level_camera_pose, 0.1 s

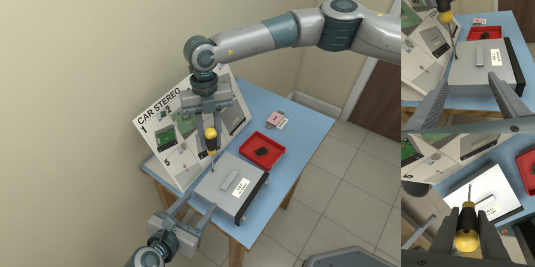R -13 613 479, 4 97 -25, 98 0 18, 32. L -50 715 343, 42 47 78, 88 0 -48, 70. Base. Camera 815, -5 77 64, 100 7 0
R497653370504597475598500518032 L487679336542547578588500452070 B500500500

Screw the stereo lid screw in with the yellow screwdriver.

R497654370504597474599500514000
